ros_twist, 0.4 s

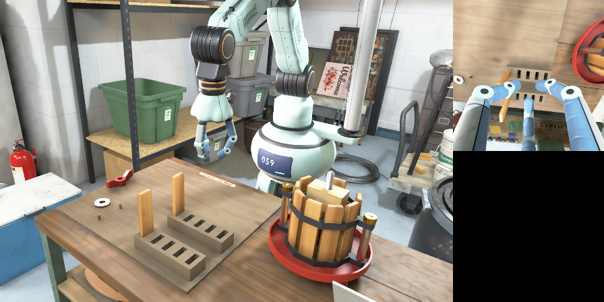R 547 61 226, -3 -1 -100, 38 92 -2, 29, tips 0 -23 146, 19 11 146, -19 12 146. Base. Camera 1121 528 549, -74 -54 -39, -60 80 4

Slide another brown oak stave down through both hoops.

twist: {linear: {x: 0.092, y: -0.141, z: -0.068}, angular: {x: -0.12, y: 0.02, z: 0.88}}
gripper: {position: 0.028}
thumb: {thumb_x: 0.000, thumb_y: 0.000, thumb_z: 0.000}
index: {index_x: 0.000, index_y: 0.000, index_z: 0.000}
middle: {middle_x: 0.000, middle_y: 0.000, middle_z: 0.000}
cmd_vel: {linear: {x: 0.000, y: 0.000}, angular: {z: 0.000}}
